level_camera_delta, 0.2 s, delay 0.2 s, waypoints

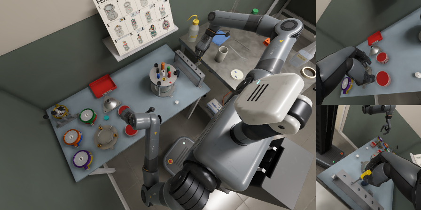R 273 775 696, -1 100 1, -70 0 -72, 9, tips 17 35 123, 25 63 124, 6 58 124, -13 42 57. L -166 799 263, -1 100 -1, 79 1 -61, 37, tips 17 -20 124, 26 -73 125, 6 -73 125, -13 -40 66. Base. Camera 1043, -2 92 40, 100 2 0

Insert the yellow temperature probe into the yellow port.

R490462490500501500491t501514496i499493498m500494497r500499501 L500500500500500499501t500500500i500499500m500500500r500500500 B500500500
